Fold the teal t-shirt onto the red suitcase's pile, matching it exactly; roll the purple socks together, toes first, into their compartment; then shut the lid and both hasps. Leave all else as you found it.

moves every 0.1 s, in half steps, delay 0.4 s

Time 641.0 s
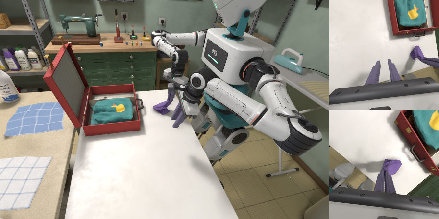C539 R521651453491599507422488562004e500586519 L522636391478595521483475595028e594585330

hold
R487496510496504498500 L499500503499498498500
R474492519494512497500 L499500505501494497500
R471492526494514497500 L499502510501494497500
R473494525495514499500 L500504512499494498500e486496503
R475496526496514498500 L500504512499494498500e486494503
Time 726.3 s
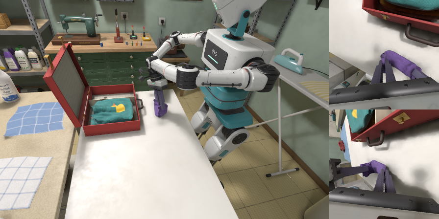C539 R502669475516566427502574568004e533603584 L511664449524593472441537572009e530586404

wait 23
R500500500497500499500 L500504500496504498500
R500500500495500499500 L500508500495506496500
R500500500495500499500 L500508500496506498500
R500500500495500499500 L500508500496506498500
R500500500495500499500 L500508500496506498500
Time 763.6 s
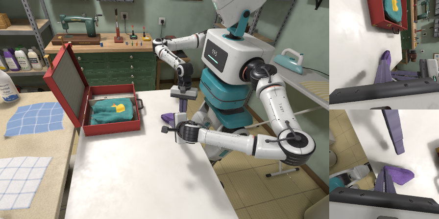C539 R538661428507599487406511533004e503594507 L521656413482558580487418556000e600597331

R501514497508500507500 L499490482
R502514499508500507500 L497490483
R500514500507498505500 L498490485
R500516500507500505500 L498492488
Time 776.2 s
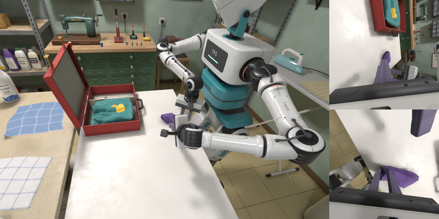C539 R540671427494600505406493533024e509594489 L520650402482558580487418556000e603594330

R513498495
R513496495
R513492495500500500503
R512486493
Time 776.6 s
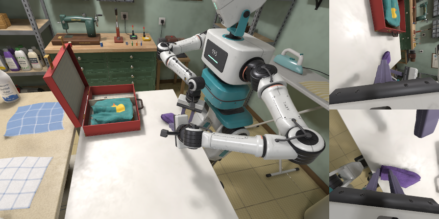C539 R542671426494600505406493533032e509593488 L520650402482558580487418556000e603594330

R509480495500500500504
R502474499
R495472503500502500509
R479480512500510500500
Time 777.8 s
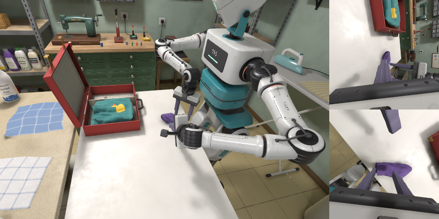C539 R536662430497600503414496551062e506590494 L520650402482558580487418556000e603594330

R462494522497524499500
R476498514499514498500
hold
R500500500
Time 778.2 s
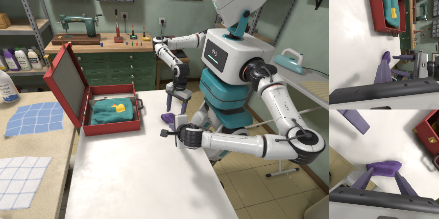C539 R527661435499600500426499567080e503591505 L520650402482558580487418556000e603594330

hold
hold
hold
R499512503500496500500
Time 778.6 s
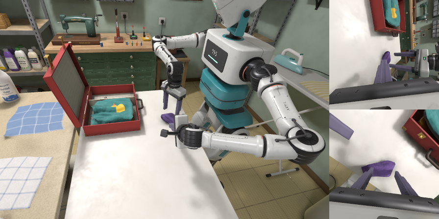C539 R522660437500600499432501573080e502591510 L520650402482558580487418556000e603594330

R498522504500490500500
R498526504500486500500e499502503
R498524504501486502503e499502503 Le496496500
R498520504500486500500
R499518505500486500500
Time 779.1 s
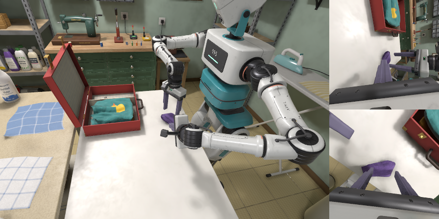C539 R522661438500600499431501572080e502591510 L520650402482558580487418556000e603594330

R498518504
R498516501500498500497
R498516501
R499516503
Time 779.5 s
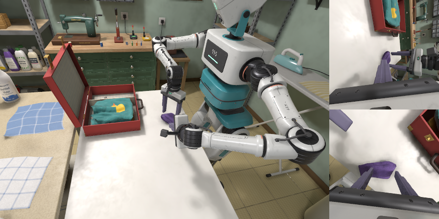C539 R522666438500600500423500564080e502593511 L520650402482558580487418556000e603594330

R498514504
R497512502500500500497
R496510500
R498508501500500500497
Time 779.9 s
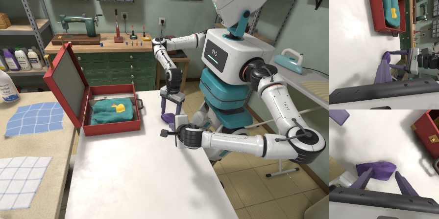C539 R521670439500600500421500562083e502595511 L520650402482558580487418556000e603594330

R498506501
R497502502500500500497
hold
hold
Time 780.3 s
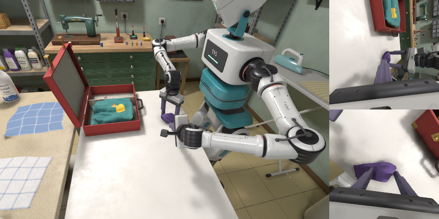C539 R521673440500600500421500562078e502596512 L520650402482558580487418556000e603594330

R500500500500500500497
hold
R500500500500500500497
hold
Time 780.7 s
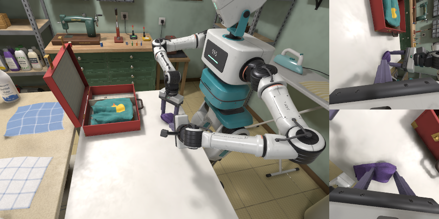C539 R520674440500600500421500562072e502596512 L520650402482558580487418556000e603594330

R500500500500500500497
hold
R500500500500500500497
hold
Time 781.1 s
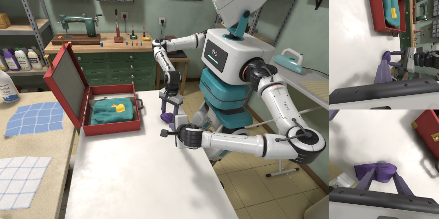C539 R520673440500600500421500562066e502596512 L520650402482558580487418556000e603594330

R500500500500500500497
hold
R500500500500500500497
hold
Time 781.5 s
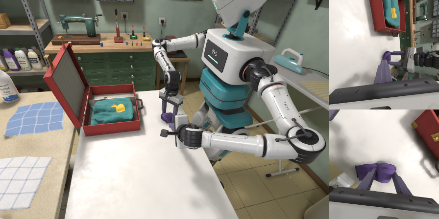C539 R520673440500600500421500562060e502596512 L520650402482558580487418556000e603594330

hold
hold
R500502500500500500497
hold
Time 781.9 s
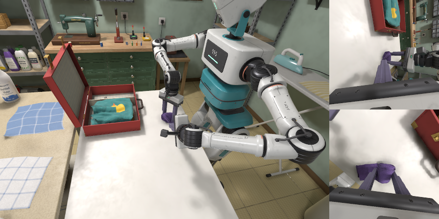C539 R520673440500600500421500562054e502596512 L520650402482558580487418556000e603594330

R500500500500500500497
hold
R500500500500500500497
hold
R500500500500500500497
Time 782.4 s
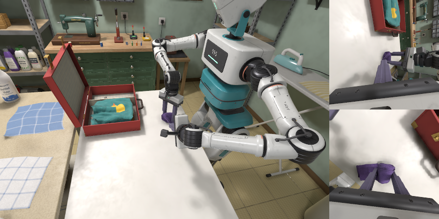C539 R520674440500600500421500562051e502596512 L520650402482558580487418556000e603594330

hold
R500500500500500500497
hold
hold
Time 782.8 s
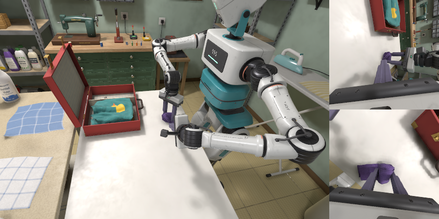C539 R520673440500600500421501562045e502596512 L520650402482558580487418556000e603594330

hold
R500500500500500500497
hold
R500500500501500502497
hold
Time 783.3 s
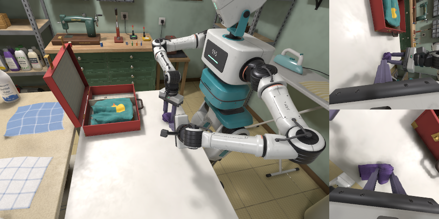C539 R520673440500600500421501562039e502596512 L520650402482558580487418556000e603594330

R500500500500500500497
R500498500
R500496500500500500497
R500494500
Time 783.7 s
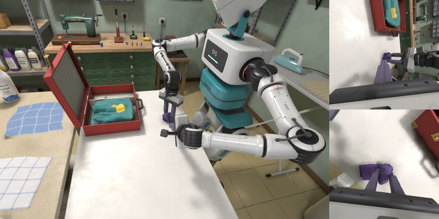C539 R520673440500600500421500562034e502596512 L520650402482558580487418556000e603594330

R500494500500500500497
R500494500
R500494500500500500497
R500494500
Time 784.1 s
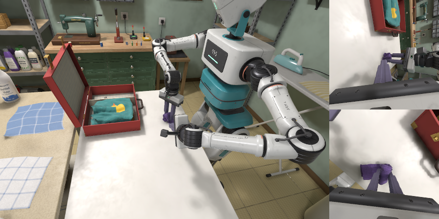C539 R520673440500600500421500562028e502596512 L520650402482558580487418556000e603594330

R500496500500500500497
hold
R500500500500500500497
hold
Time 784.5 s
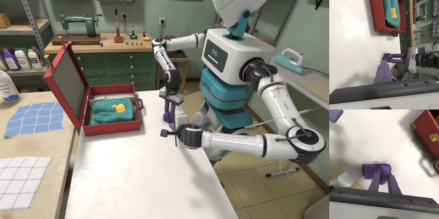C539 R520672440500600500421500562023e502595512 L520650402482558580487418556000e603594330

R500500500500500500497
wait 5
R503488498
R505476497
R504470495
R505472497
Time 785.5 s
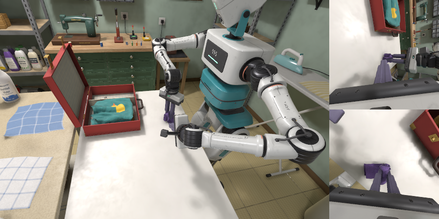C539 R520671440500600500421500562018e502595512 L520650402482558580487418556000e603594330

R503472498
R502470499
R498468501500502500500
R495468503500506500500
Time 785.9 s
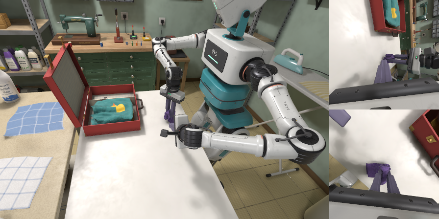C539 R521667439500600500421500562018e502593512 L520650402482558580487418556000e603594330

R493468504500508500500
R490468506500508500500e497476511
R487466510500506500500
R486466512500506500500
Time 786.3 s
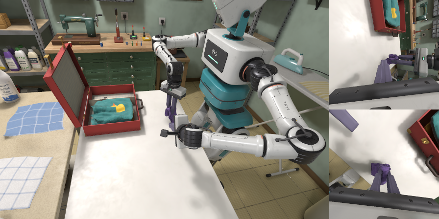C539 R521660439500600500422500562018e501590512 L520650402482558580487418556000e603594330

R482466513500506500500
R482466513502506499500
R488478507502504499500
R497494502500502500500
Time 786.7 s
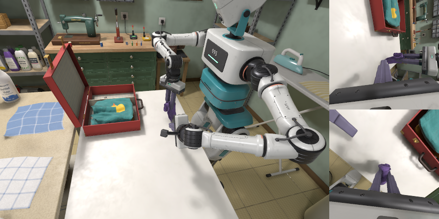C539 R519653440500600499425500566018e501585514 L520650402482558580487418556000e603593330

hold
hold
hold
hold
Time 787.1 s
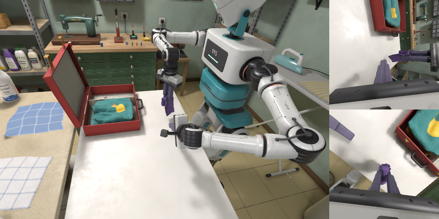C539 R516646443500600500428500569018e500582516 L520650402482558580487418556000e603593330

hold
hold
hold
hold
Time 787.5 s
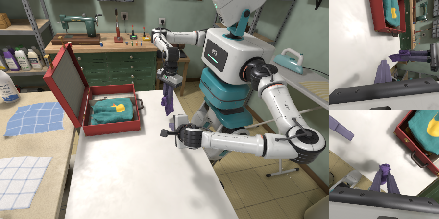C539 R516647443500600500428500570018e500582517 L520650402482558580487418556000e603593330

hold
hold
hold
hold
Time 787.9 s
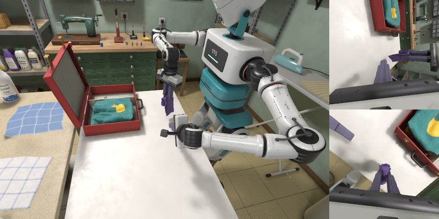C539 R516647443500600500428500570018e500582517 L520650402482558580487418556000e603593330

hold
hold
hold
hold
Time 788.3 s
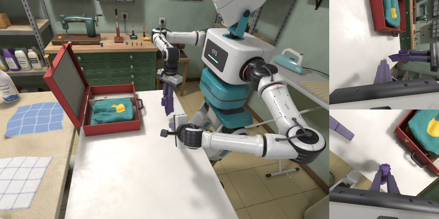C539 R516647443500600500428500570018e500582517 L520650402482558580487418556000e603593330

hold
hold
hold
hold
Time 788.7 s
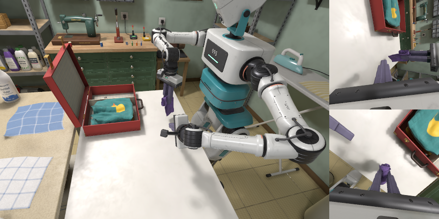C539 R516647443500600500428500570018e500582517 L520650402482558580487418556000e603593330

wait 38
R483484523503506501500
R466468545504514502500
R459462553504516502500
R458464552505516501500
R454468549505516501500
R453472547505516501500
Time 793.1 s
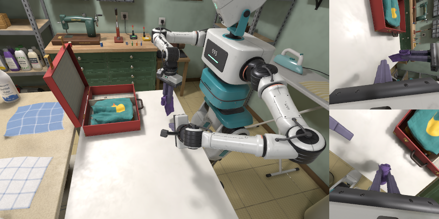C539 R515645445500600501429499571018e500582518 L520650402482558580487418556000e603593330

R451478547505516501500
R450482545508516502500
R448486541506516503500e505484520
R445490541506514503500e505488520
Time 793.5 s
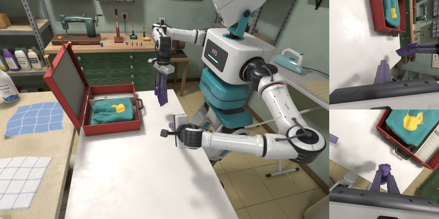C539 R505638456498600504439496579018e500578528 L520650402482558580487418556000e603593330

R441496543506514503500e504494519
R434500542509514504500e503494514
R425502543510512506500
R417502541510512506500
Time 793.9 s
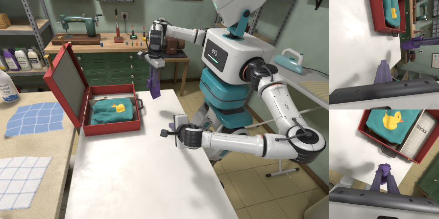C539 R494633466498600508449492585018e501575534 L520650402482558580487418556000e603594330

R414502540510512506500
R416502539510512506500
R420502534508512507500
R428504527508512507500
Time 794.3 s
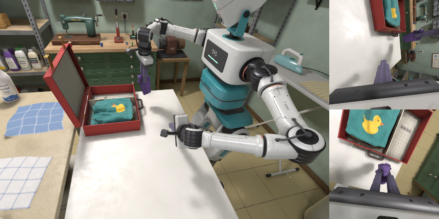C539 R479633475496599515458485589018e502574537 L520650402482558579487418556000e603594330

R442504519510512506500
R455506514510512506500
R467510507507508505500
R479518503505504504500
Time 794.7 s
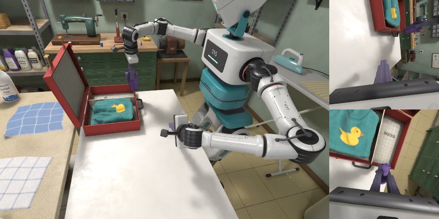C539 R461633483495597522467478592018e501574534 L520650402482558579487418556000e603594330

R482528501
R484536500502502503500
R487544501504502502500e499512487
R489552501504502502500
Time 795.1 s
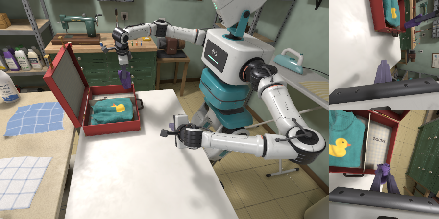C539 R451635487494596529475471592018e501574527 L520650402482558579487418556000e603594330

R491554501504502502500
R494554501
R498534501501502502500
hold
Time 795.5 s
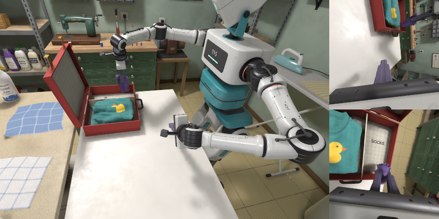C539 R447643487493595531477468592018e500578524 L520650402482558579487418556000e603594330

R500500500
hold
hold
hold
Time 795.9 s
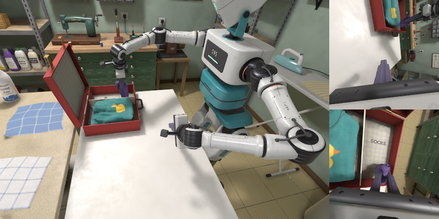C539 R446653487493594533479466592018e500583522 L520650402482558579487418556000e603594330

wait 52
R498496508
R497492515503500501500
R497492515
R498496513503500501500
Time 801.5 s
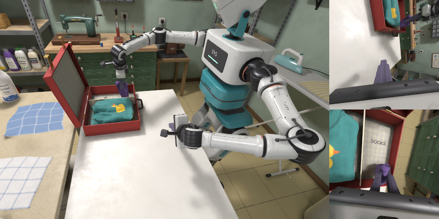C539 R446653487492594533479466592018e500583522 L520650402482558580487418556000e603594330

R496498509504500500500
R499500505504500500500
R501504502
R502510499
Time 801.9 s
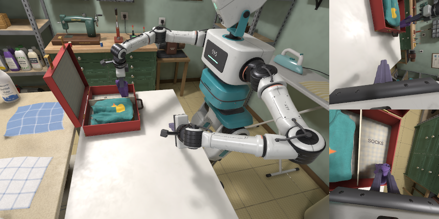C539 R445652490492594534479465591018e500582523 L520650402482558580487418556000e603594330

R501514497
R500514496
R500510493
R501508490498500501500
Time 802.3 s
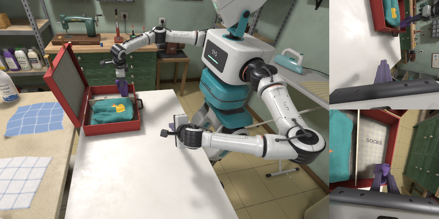C539 R445652491492593536479463590018e500582523 L520650402482558580487418556000e603594330

R503506489
R504504486497500499500
R504504484497500499500
R503504485497500499500
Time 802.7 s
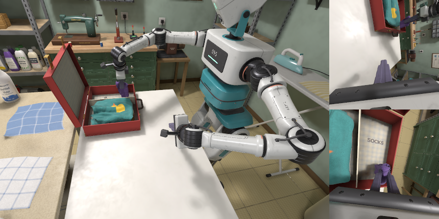C539 R445655490492593536479463591018e500584522 L520650402482558580487418556000e603594330

R503504485
R504506486497500499500
R504508486495500499500
R502508487490500499500
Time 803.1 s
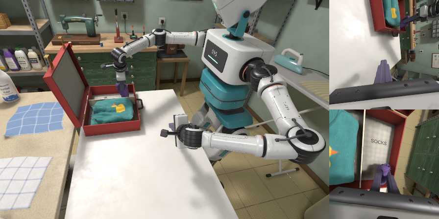C539 R446656487492594534479465591018e500584521 L520650402482558580487418556000e603594330

R502508487490500499500
R502510487490502499500
R503512489489502497500
R503512489489500497500
